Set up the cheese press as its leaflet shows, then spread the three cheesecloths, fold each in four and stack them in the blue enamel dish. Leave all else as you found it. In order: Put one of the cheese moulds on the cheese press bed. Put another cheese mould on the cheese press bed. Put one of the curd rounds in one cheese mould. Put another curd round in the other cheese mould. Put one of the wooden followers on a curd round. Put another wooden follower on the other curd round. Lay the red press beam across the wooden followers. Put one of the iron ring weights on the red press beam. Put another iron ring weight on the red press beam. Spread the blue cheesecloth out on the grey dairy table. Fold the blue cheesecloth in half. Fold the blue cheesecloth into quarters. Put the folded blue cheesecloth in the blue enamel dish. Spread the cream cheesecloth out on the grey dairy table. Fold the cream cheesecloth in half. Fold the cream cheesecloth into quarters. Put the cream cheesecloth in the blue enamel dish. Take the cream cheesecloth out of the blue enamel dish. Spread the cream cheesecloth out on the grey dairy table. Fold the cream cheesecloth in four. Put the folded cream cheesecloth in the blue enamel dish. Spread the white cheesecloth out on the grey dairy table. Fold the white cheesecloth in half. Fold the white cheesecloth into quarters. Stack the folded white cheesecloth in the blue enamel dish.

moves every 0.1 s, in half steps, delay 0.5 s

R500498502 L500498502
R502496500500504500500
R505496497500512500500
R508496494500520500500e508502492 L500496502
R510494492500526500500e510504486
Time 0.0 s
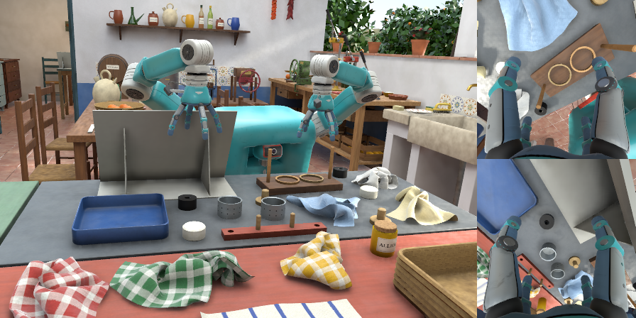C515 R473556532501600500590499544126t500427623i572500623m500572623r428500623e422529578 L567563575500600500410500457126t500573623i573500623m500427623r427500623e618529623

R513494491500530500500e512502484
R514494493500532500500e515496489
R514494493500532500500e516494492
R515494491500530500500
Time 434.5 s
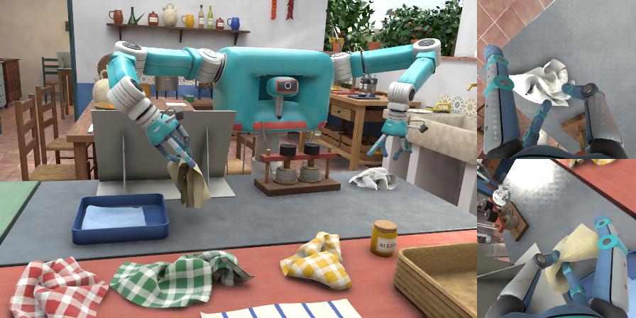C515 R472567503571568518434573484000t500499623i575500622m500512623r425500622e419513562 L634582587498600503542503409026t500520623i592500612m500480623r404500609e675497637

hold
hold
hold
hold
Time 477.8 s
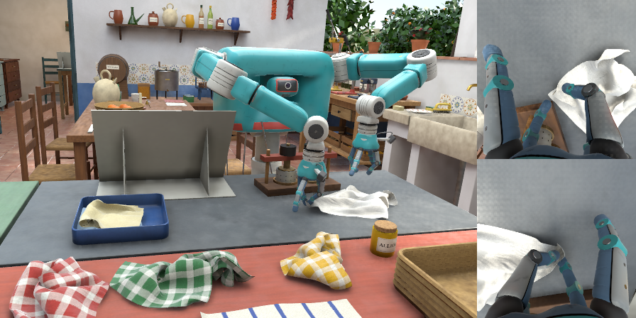C515 R555604523500600500422499563000t500497621i575500622m500506625r425500622e492522545 L606593572500600500577500437027t500520623i593500612m500479623r408500612e659507610

R477498470 L474504473500506500500
R477498470500504500500 L471504474498506500500
R478498472500504500500 L468504478498506500500
R478498472500504500500 L468504480500506500500
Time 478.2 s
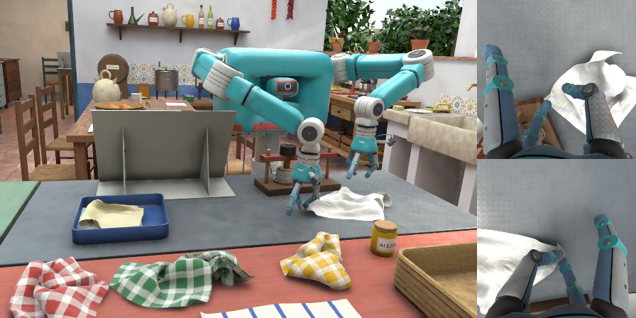C515 R550604517500600501424499565000t500497621i575500622m500506625r425500622e490522545 L602593564500600500575500434027t500520623i593500612m500479623r408500612e654508604

R476498471500504500500 L465504481500508500500
R478498472 L465504483500508500500
R480498474500502500500 L467502484500506500500
R483498477500504500500 L471502485500504500500
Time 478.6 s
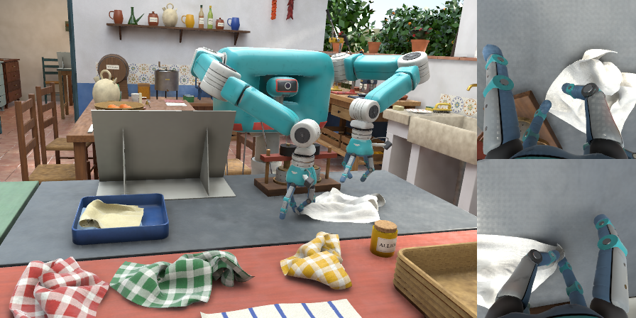C515 R546604510500600500426500567000t500497621i575500622m500506625r425500622e488523544 L596594558500600500572500430027t500520623i593500612m500479623r408500612e647510600

R486496482 L478502488498504500500
R491496487 L485502494
R495496495 L492498498
R498498500
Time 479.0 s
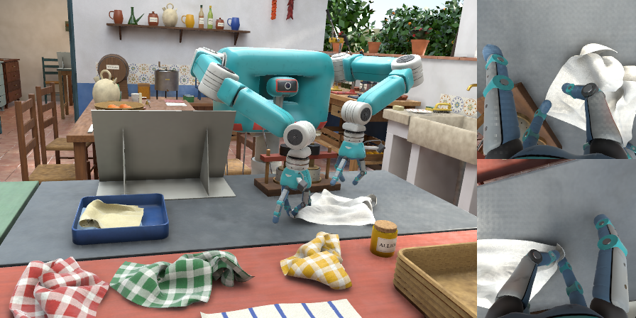C515 R541604504500600501428500569000t500497621i575500622m500506625r425500622e487524544 L589596554500600501568501427027t500520623i593500612m500479623r408500612e641513595

hold
L500498502
hold
R504490499498502500500 L492498498500502500500
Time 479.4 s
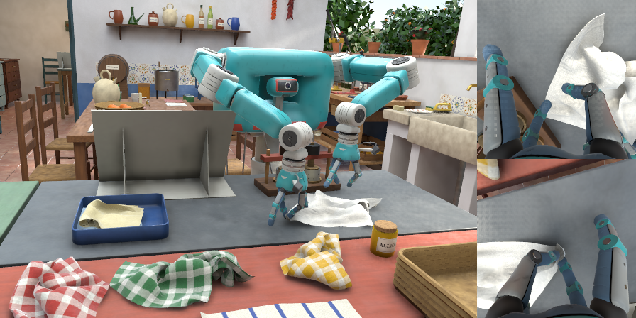C515 R539604501500600501429500570000t500497621i575500622m500506625r425500622e487525544 L586596552500600500567500425027t500520623i593500612m500479623r408500612e637514594

R507484496495504497500 L485498494
R511480490493506496500 L478498490500504500500
R514476487493506496500 L474498489500504500500
R515474487491506496500 L472496487500504500500
R515474487491506496500 L470496487500506500500
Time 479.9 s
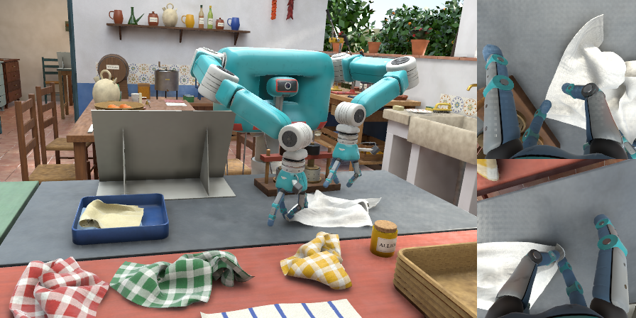C515 R539604500500600500429500570000t500497621i575500622m500506625r425500622e487525544 L585596552500600500566500425027t500520623i593500612m500479623r408500612e637514593

R514474487491506494500 L468498488500506500500
R515472487491506494500 L470498488500504500500
R515472487491508496500 L472498487500504500500
R515474487491508496500 L472498487498504500500
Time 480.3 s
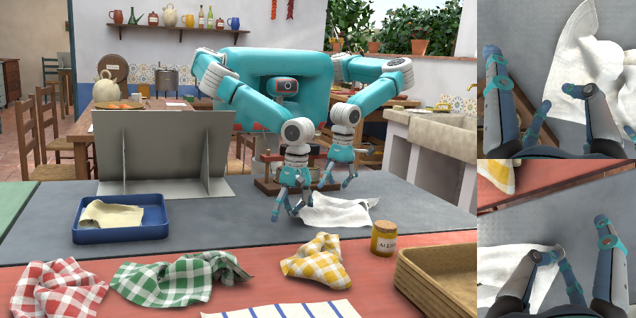C515 R542600498503600494432506573000t500497621i575500622m500506625r425500622e487522544 L580597549500600500564500423027t500520623i593500612m500479623r408500612e632515591

R514476487493506496500 L474498489498504500500
R511478490495504497500 L476498490500504500500
R510482492495504497500 L482498491500504500500
R507488496495504497500 L487498495
